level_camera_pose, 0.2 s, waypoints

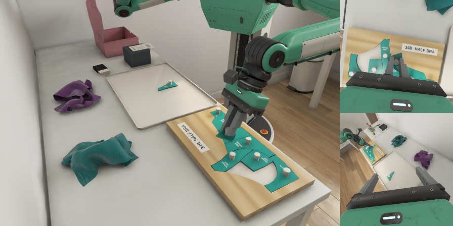R -132 119 1084, -4 64 -77, -99 7 10, 110. L 142 408 519, -35 92 -16, -43 0 90, 15. Base. Camera 501, -2 56 83, 100 3 0
R467530521496564423401507510110 L535602380465592484457500590015 B500500500

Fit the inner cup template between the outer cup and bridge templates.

L544602370463592487468500595012
